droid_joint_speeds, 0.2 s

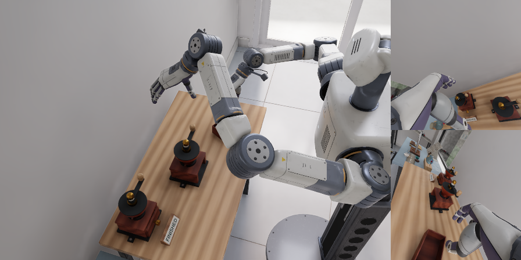R joints -26 66 21 120 87 -50 -25, 438 -354 200, 15 13 -98, 78 60 19, 51, tips 15 14 124, 24 80 126, 6 80 125, -10 40 66, -21 39 59. L joints 111 5 -74 68 70 -98 60, 608 -48 545, 0 0 -100, -100 0 0, 96, tips 15 12 123, 21 -106 124, 4 -106 125, -13 -107 122, -28 -104 102. Torso joints 779. Base. Camera 444 771 1333, 9 -65 -76, -100 -7 -6

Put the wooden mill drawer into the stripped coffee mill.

[-0.45, -0.56, 0.62, -0.33, 0.56, -0.39, -1.26, 0.47, 0.000, 0.000, 0.000, 0.000, 0.000, 0.000, 0.000, 0.000, 0.000, 0.000, 0.000, 0.000, 0.000, 0.000, 0.000, 0.00, 0.00, 0.00, 0.00, 0.00, 0.00, 0.00, 0.00, 0.000, 0.000, 0.000, 0.000, 0.000, 0.000, 0.000, 0.000, 0.000, 0.000, 0.000, 0.000, 0.000, 0.000, 0.000, 0.001, 0.000, 0.000, 0.00]
